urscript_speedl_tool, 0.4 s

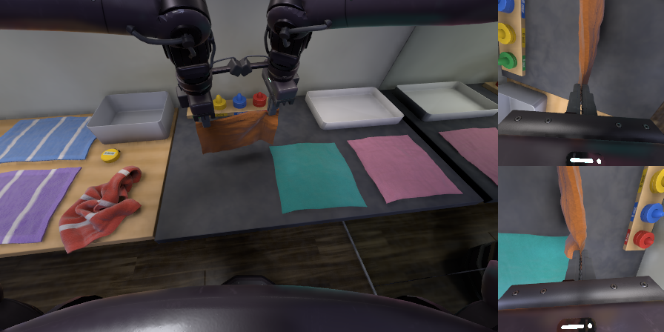R 66 317 451, -6 97 23, -27 -23 93, 2. L -116 316 396, -6 97 23, 27 24 -93, 2. Base. Head 0 52. Camera 494, 0 79 61, 100 0 0

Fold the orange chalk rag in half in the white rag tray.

speedl(in_tool([-0.096, 0.106, 0.025, -0.27, 0.02, -0.16]), a=5) # right
rq_move(255) # right
speedl(in_tool([0.097, -0.070, 0.018, 0.26, -0.02, -0.17]), a=5) # left
rq_move(255) # left
set_base([0.000, 0.000, 0.000])
set_head([0.00, 0.00])
